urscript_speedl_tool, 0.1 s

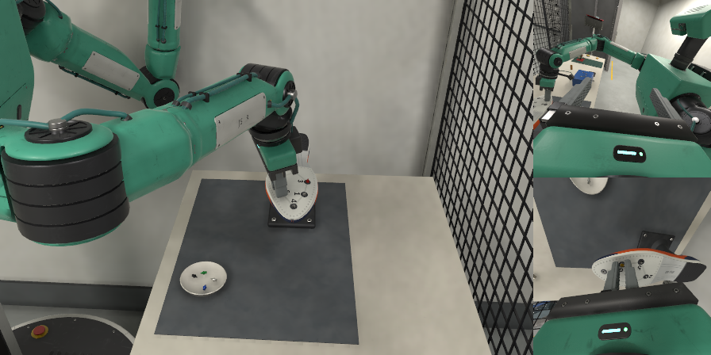R 15 540 762, 11 98 18, -28 -14 95, 11. L -258 230 1038, -18 7 -98, -98 -11 17, 110. Camera 713, -1 56 83, 100 1 0

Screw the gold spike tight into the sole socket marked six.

speedl(in_tool([0.001, -0.001, 0.000, -0.07, -0.06, -2.06]), a=5) # right
rq_move(230) # right
speedl(in_tool([0.000, 0.000, 0.000, 0.00, 0.00, 0.00]), a=5) # left
rq_move(0) # left
